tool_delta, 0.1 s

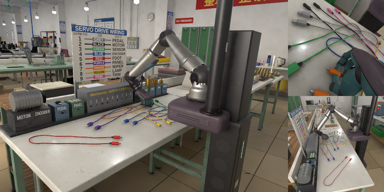R 40 408 1293, 11 98 15, 81 0 -59, 2, tips 18 34 106, 19 57 108, 6 44 63, -10 41 57, -22 42 52. Base. Camera 403, 1 25 97, 100 -4 0

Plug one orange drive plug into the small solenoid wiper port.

R505500484500500500498t501509496i502490495m500500500r499502499l500500499 B500500500
